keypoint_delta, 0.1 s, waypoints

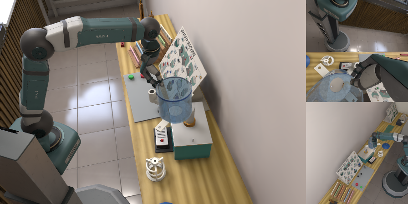R -18 738 769, 51 79 -33, -65 61 45, 3, tips 15 36 124, 23 53 125, 6 55 125. Base. Camera 1954, -4 74 67, 100 6 0

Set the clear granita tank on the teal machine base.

R494504479519503557521497543t500508498i500496499m500495497 B500500499
